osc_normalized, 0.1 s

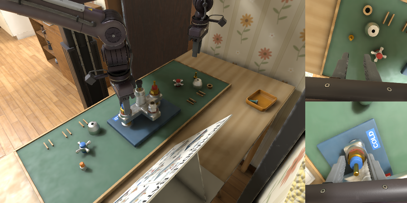R 466 -73 111, 0 0 -100, -97 23 0, 41. L 418 341 159, 0 0 -100, 37 -93 0, 28. Base. Camera 934 -297 580, -60 45 -66, 62 78 -4

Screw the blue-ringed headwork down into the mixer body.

[-0.002, 0.003, 0.001, -0.011, -0.006, 0.307, 0.25, 0.000, 0.000, 0.000, 0.000, 0.000, 0.000, 0.48, 0.000, 0.000, 0.000]
